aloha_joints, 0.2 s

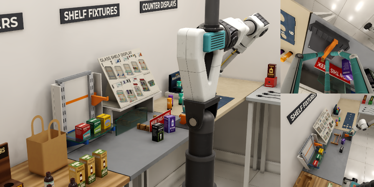R joints 26 95 -76 104 62 -14 -63, 413 -623 85, 45 3 -89, -6 100 0, 28, tips 0 -20 199, 18 10 199, -17 10 199. Torso joints 494. Base. Camera -739 1393 837, 57 -77 -27, -80 -59 -1
[0.449, 1.662, -1.331, 1.808, 1.080, -0.250, -1.095, 0.16, 0.000, -0.020, 0.199, 0.018, 0.010, 0.199, -0.017, 0.010, 0.199, 0.494, 0.000, 0.000, 0.000]

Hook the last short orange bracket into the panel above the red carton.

[0.451, 1.663, -1.335, 1.811, 1.064, -0.248, -1.079, 0.16, 0.000, -0.020, 0.199, 0.018, 0.010, 0.199, -0.018, 0.010, 0.199, 0.494, 0.000, 0.000, 0.000]
